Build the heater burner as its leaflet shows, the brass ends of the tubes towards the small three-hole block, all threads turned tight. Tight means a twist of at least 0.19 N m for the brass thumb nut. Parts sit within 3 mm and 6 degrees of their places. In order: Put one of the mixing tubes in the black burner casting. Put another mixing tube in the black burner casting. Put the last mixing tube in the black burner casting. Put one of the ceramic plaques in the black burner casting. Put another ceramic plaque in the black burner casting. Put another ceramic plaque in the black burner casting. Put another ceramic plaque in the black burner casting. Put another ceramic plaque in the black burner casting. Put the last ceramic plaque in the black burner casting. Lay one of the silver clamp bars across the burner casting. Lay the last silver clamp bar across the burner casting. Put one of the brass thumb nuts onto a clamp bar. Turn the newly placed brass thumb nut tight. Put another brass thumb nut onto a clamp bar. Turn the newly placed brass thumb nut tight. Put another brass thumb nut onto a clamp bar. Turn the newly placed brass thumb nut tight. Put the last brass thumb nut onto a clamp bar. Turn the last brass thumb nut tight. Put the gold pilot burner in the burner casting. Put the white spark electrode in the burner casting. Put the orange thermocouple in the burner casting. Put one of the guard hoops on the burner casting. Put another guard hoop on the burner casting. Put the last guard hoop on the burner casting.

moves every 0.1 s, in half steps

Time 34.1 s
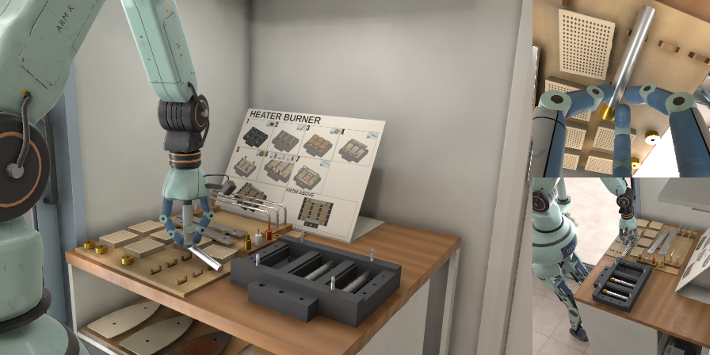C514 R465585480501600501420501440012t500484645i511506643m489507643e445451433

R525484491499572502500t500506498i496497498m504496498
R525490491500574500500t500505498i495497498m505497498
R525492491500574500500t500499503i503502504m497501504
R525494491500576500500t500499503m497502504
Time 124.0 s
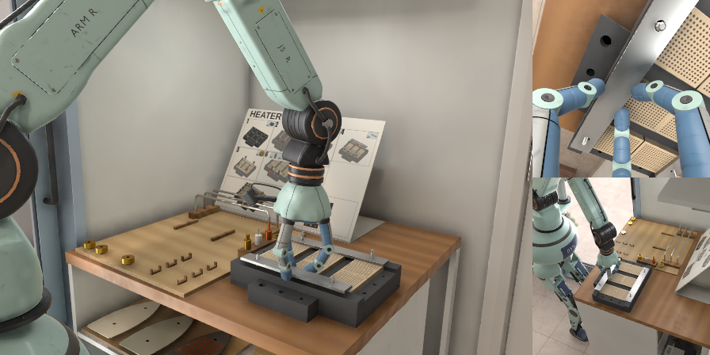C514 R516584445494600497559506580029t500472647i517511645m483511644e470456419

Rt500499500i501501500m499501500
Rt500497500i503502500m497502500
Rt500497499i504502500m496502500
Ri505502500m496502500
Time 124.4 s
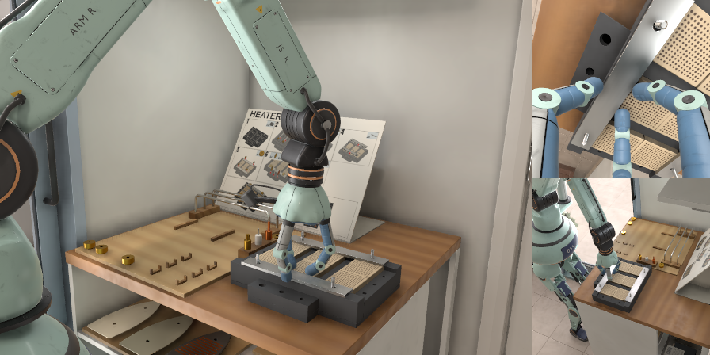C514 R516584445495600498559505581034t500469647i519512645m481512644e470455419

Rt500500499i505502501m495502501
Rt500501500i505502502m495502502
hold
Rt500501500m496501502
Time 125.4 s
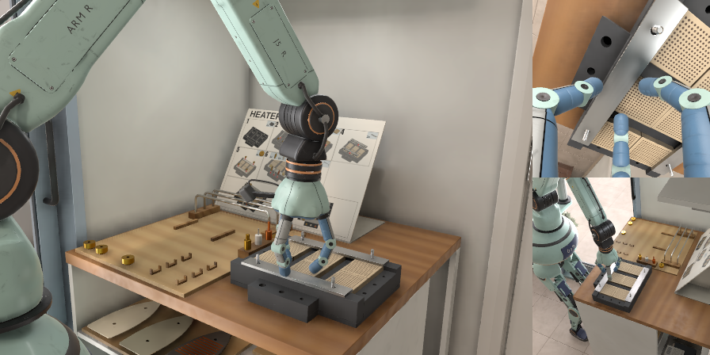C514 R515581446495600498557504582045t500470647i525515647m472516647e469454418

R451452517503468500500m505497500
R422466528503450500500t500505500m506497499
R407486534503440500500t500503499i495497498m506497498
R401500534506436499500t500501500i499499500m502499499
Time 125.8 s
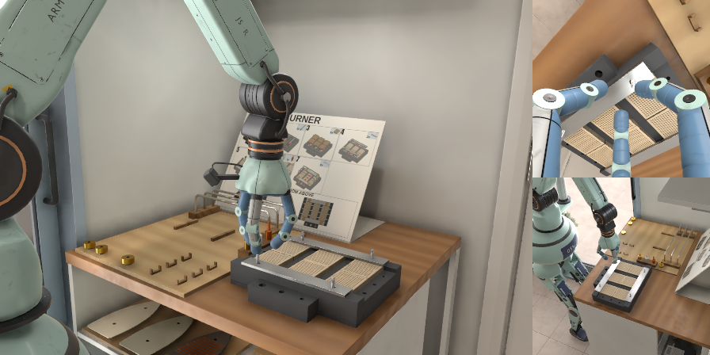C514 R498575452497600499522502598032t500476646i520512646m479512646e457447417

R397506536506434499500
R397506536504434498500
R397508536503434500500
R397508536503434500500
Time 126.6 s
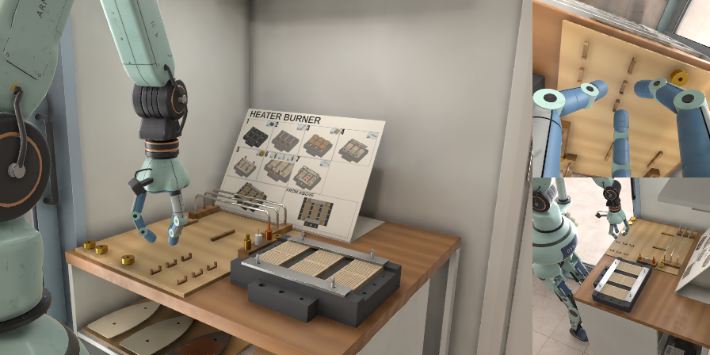C514 R453578468500600501429499571033t500475646i521512647m479512646e439443421

R404514534501438498500
R411518532501444498500
R433526523503458500500
R458530515502472501500
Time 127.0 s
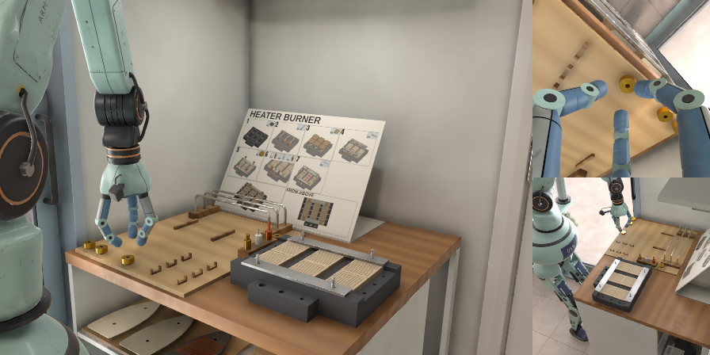C514 R436583474502600503408501540033t500475646i521512647m479512646e433445428

R482520506502488501500
R495508503
hold
hold
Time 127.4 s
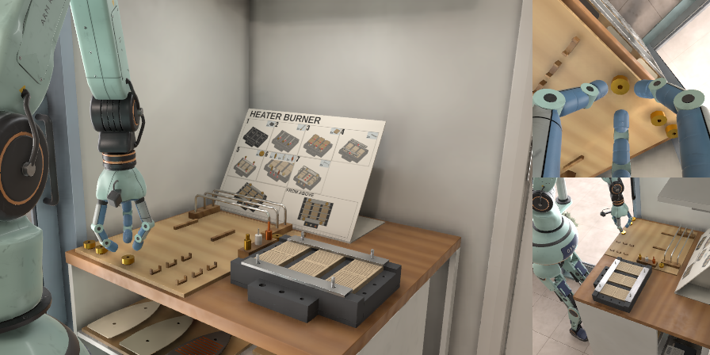C514 R435585475501600503407500537033t500475646i521512647m479512646e432446430

R503516502
R503532505498500499500
R502538504
R500534503
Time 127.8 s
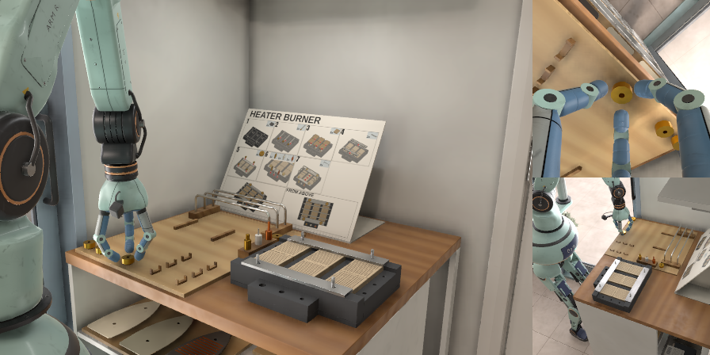C514 R435591476502600502407501537033t500475646i521512647m479512646e433450435

R500520500
hold
hold
R500500500t500506500i495497500m504498501
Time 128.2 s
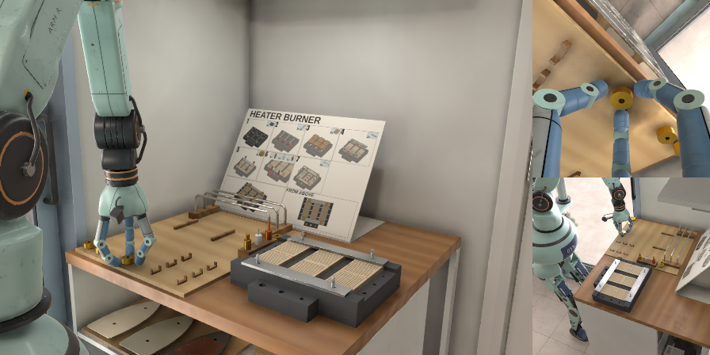C514 R435593476502600503407501537033t500475646i521512647m479512646e433451438

Rt500503500i498499499m501500500
Rt500504498i494496497m505497498
Rt500505500i496498500m504497500
Rt500504501i498499501m503498501
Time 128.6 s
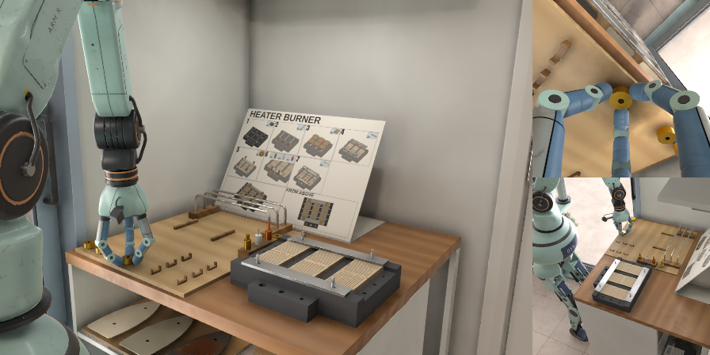C514 R435593476502600503407501537022t500481646i516509646m483510646e433451438

Ri501501501m499500501
Rt500500499i498499499m502499499
Rt500503497i494496496m506496496
Rt500507495i490494495m511494494
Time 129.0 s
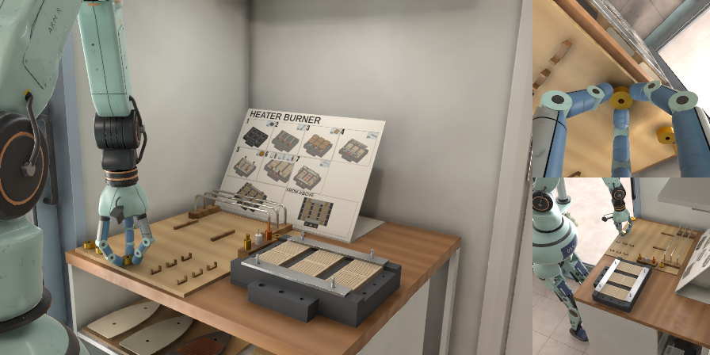C514 R435593476502600503407501537021t500482646i516509645m484509646e433451438

hold
Rt500507497m509495496
hold
hold
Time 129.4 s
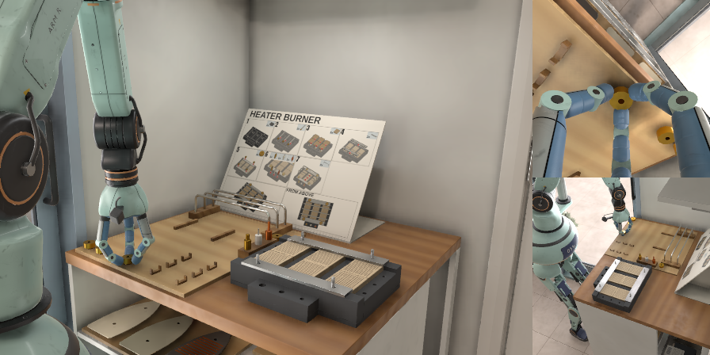C514 R435593476502600503407501537019t500482645i515509645m484509645e433451438

R511478499500498500500
R529458495500496500500
R557456492500492500500
R581466491500488500500
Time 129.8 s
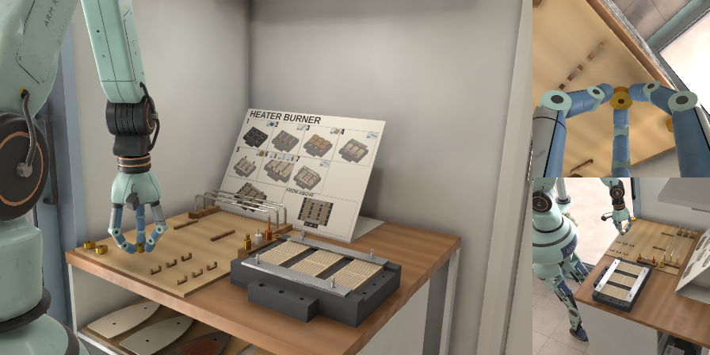C514 R444585474501600503406500533019t500482645i515509645m484509645e435447431

R597476490500486500500
R603484490498484499500i492496497
R603488490498484499500
R601488491498484499500
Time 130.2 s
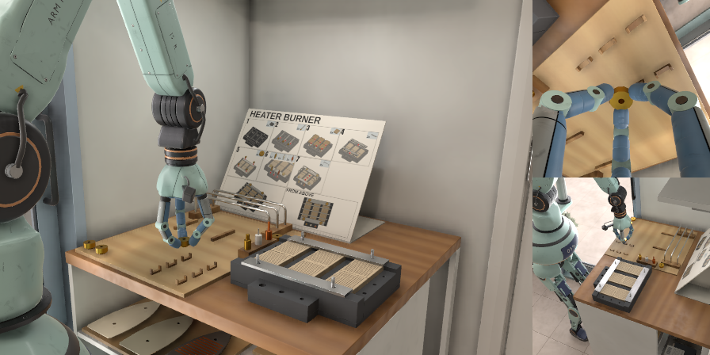C514 R466582472500600503402500522019t500482645i515509646m484509645e444447427

R601488488498484499500
R604488488498484499500
R604488488500484497500
R603490490500484497500
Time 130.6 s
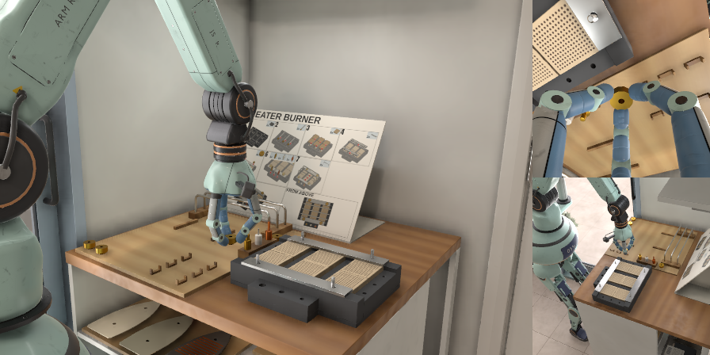C514 R489579469500600502400500509019t500482645i515509646m484509645e452449425

R603490490501484498500
R603488490500486500500
R601488488498486499500
R603488490500484497500
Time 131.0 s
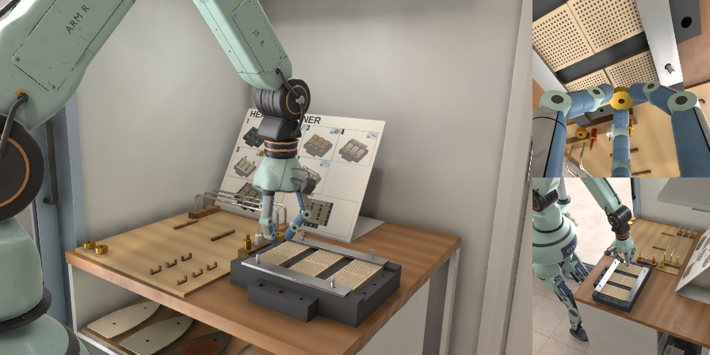C514 R511576467500600502400500498019t500483645i515509646m484509645e462453424

R601488491500484497500
R603488490498484499500
R603488490500484500500
R601490488501486498500
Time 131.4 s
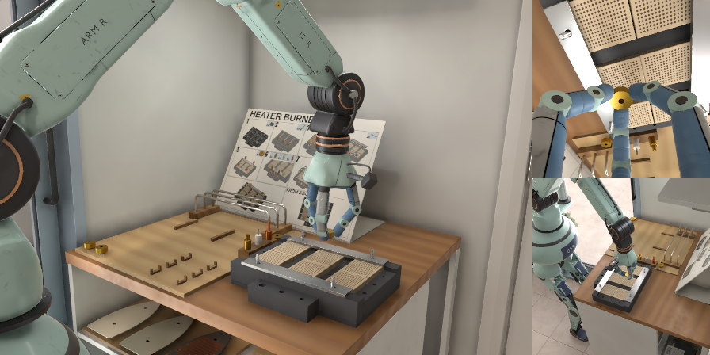C514 R534574464499600502401499486019t500483645i515509646m484509645e473460424

R596494489500486497500
R589500491500486497500
R569514493501490498500
R545524495500494500500
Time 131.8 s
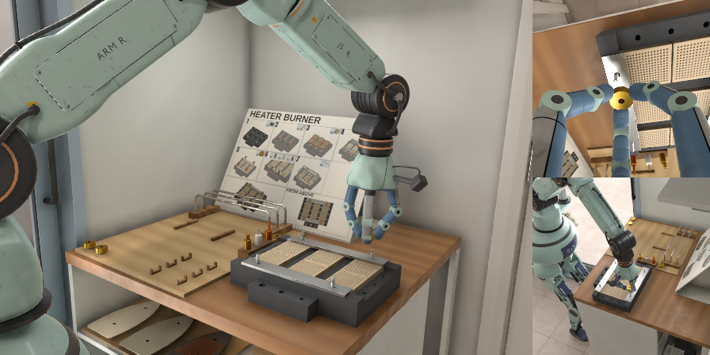C514 R551575462499600502403500477019t500483645i515509646m484509645e483470424

R521516499
hold
R498500499500500497500
hold
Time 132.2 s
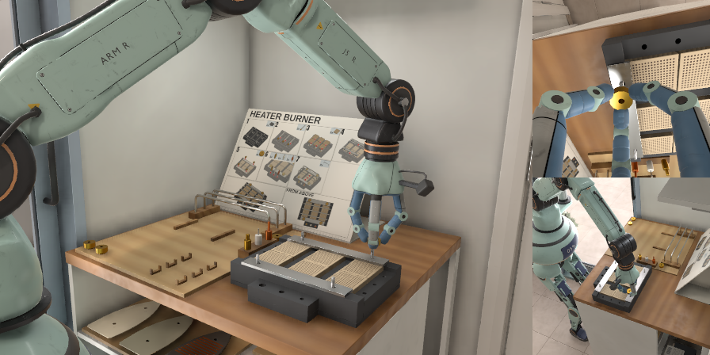C514 R552577462500600502403500476019t500483645i515509646m484509645e485472424

hold
R500504503499500502500
R500506503495498503500
R499508502
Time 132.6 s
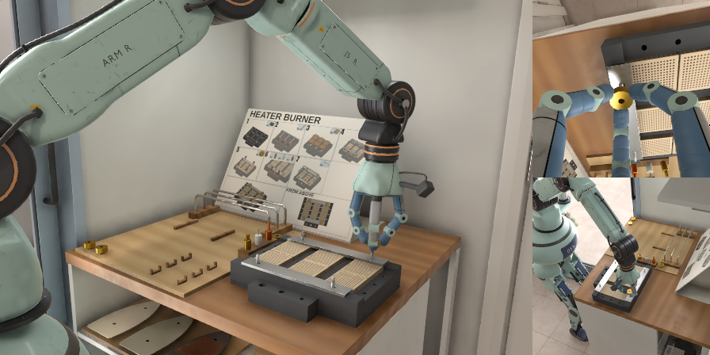C514 R552578462499600499403498476019t500483645i515509646m484509645e486473425

R499508502499500502500
R500510500
R500512500
hold
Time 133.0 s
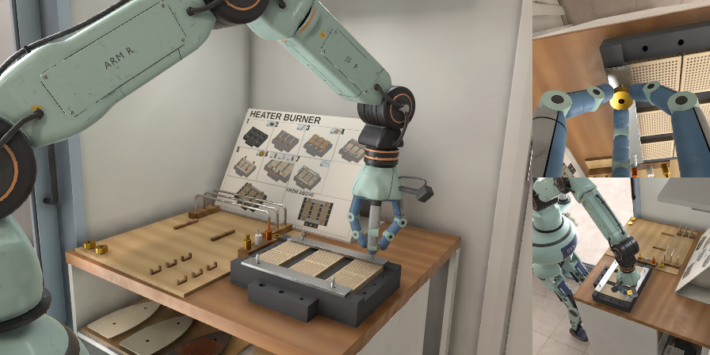C514 R552580462498600499403498476019t500483645i515509646m484509645e487475426

R500504500
hold
hold
R500508500
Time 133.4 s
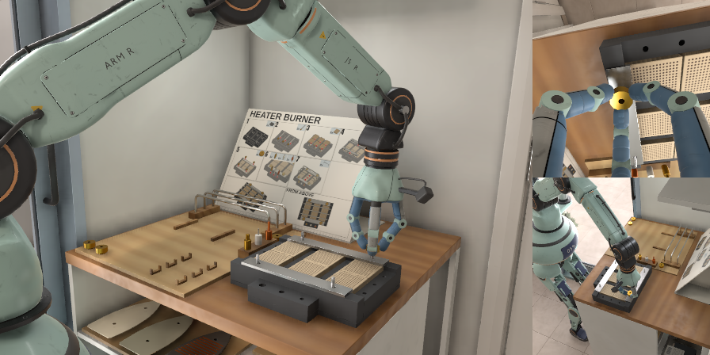C514 R552580462498600499403498476019t500483645i515509646m484509645e487475426

R500514500500508500500
R500510500500550500500
R500504500500594500500
R498502499500614500500
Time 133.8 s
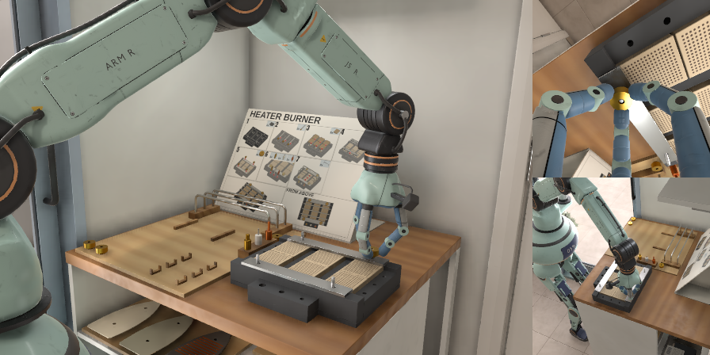C514 R552582462498600500403498522019t500483645i515509646m485509645e487476426

R500502500500616500500i493496496m508493495
R500502500500620500500
R498500499500620500500
R498500499500618500500
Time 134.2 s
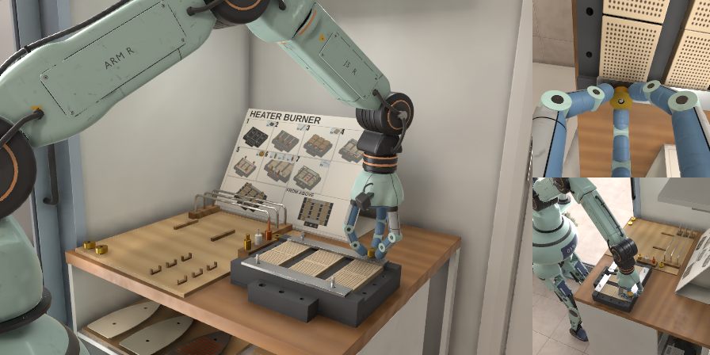C514 R552582462499600502456498590019t500483645i515508645m484509645e487475425

R500502500502618501500
R500500500502618501500
R499500502499618502500
R499500502499616502500
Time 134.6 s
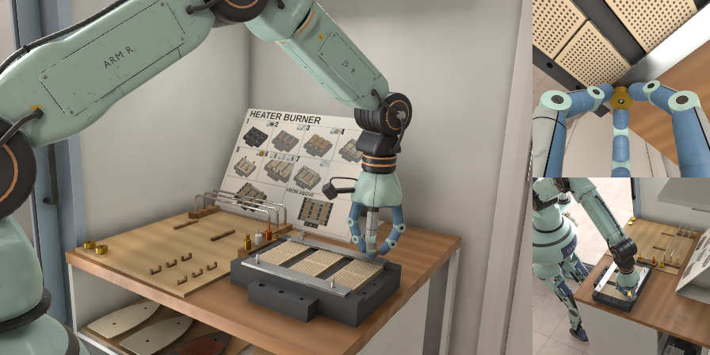C514 R552582462501600501542498591019t500482645i515508645m484508645e486474425

R499500502500618500500
R499500502500620500500
R500500503500618500500
R502500501500618500500
